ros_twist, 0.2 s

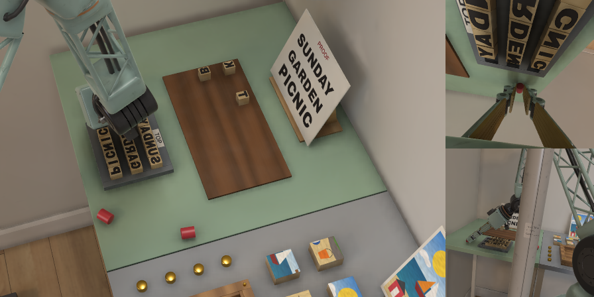R 498 561 33, -6 71 -71, -100 -9 0, 20. Camera 397 -495 1274, 20 55 -81, 94 -33 1

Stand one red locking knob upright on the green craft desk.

twist: {linear: {x: 0.001, y: 0.001, z: 0.050}, angular: {x: 0.05, y: -0.10, z: 0.15}}
gripper: {position: 0.010}
